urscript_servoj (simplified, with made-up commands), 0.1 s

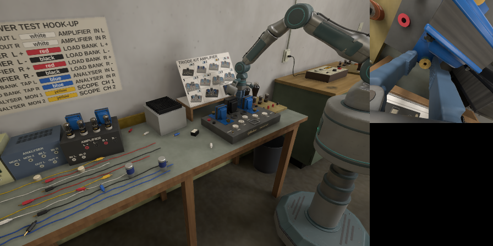R joints 0 53 87 6 39 -9, 652 15 56, 0 7 -100, -7 99 7, 32. Torso joints 253. Base. Camera 107 1128 589, 61 -63 -49, -74 -67 -7
servoj([0.0037, 0.9332, 1.5236, 0.1096, 0.6827, -0.1627])
rq_move(164)
set_torso([0.253])
set_base([0.000, 0.000, 0.0000])

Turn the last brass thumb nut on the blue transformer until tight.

servoj([-0.0005, 0.9346, 1.5173, 0.0827, 0.7142, -0.5862])
